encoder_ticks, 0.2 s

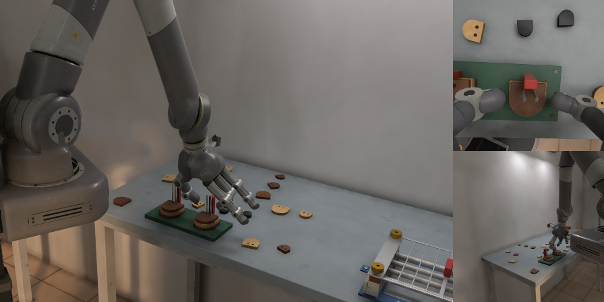R joints -27 24 -26 142 91 17 -29, 465 41 68, 28 10 -96, 44 -90 4, 52, tips 0 -39 160, 30 120 161, 0 36 162, -30 121 160. Torso joints 791. Base. Camera -145 -922 638, 53 77 -35, 83 -55 5
1744,2327,1757,3663,3082,2241,1718,52,0,-39,160,30,120,161,0,36,162,-30,121,160,791,0,0,2048

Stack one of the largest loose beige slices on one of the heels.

1708,2277,1710,3657,2851,2259,1896,51,0,-38,160,30,124,157,0,36,162,-30,124,157,792,0,0,2048
